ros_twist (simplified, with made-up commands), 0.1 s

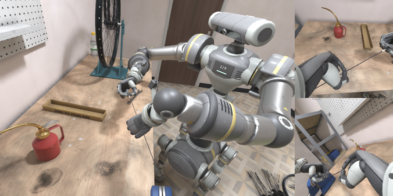R 602 -169 1081, 37 89 -26, 92 -38 0, 0, tips 14 31 90, 16 45 92, 5 37 57, -8 34 51, -18 33 47. L 645 -54 1045, -59 -32 -74, -79 42 45, 0, tips 14 -33 91, 16 -43 92, 6 -37 57, -8 -34 51, -18 -34 47. Camera 938 215 1413, -64 -55 -54, -71 69 13

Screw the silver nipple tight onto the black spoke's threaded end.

right_twist: {linear: {x: 0.006, y: -0.005, z: 0.002}, angular: {x: 0.42, y: 0.87, z: -0.26}}
right_gripper: {position: 0.000}
right_thumb: {thumb_x: 0.000, thumb_y: 0.000, thumb_z: 0.000}
right_index: {index_x: 0.000, index_y: 0.000, index_z: 0.000}
right_middle: {middle_x: 0.000, middle_y: 0.000, middle_z: 0.000}
right_ring: {ring_x: 0.000, ring_y: 0.000, ring_z: 0.000}
right_little: {little_x: 0.000, little_y: 0.000, little_z: 0.000}
left_twist: {linear: {x: 0.000, y: 0.000, z: 0.000}, angular: {x: 0.00, y: 0.00, z: 0.00}}
left_gripper: {position: 0.000}
left_thumb: {thumb_x: 0.000, thumb_y: 0.000, thumb_z: 0.000}
left_index: {index_x: 0.000, index_y: 0.000, index_z: 0.000}
left_middle: {middle_x: 0.000, middle_y: 0.000, middle_z: 0.000}
left_ring: {ring_x: 0.000, ring_y: 0.000, ring_z: 0.000}
left_little: {little_x: 0.000, little_y: 0.000, little_z: 0.000}
